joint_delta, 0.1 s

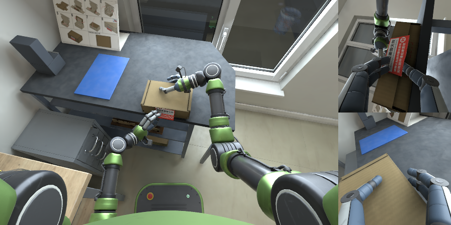R joints -4 21 87 73 -103 43, 624 15 909, 42 71 -56, 80 -58 -13, 55, tips 0 -36 146, 12 35 146, -12 36 146. L joints 1 -23 110 60 -51 -71, 470 56 864, 67 -70 25, 15 -20 -97, 20, tips 0 19 145, 12 -18 147, -12 -18 146. Torso joints 552. Base. Head 0 60. Camera 98 0 1541, 50 0 -87, 0 -100 0

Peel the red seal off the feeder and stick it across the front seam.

R498497501488502498485t500507499i500500500m500492498 L500501497498499503501t500500500i500500500m500500500 E499500
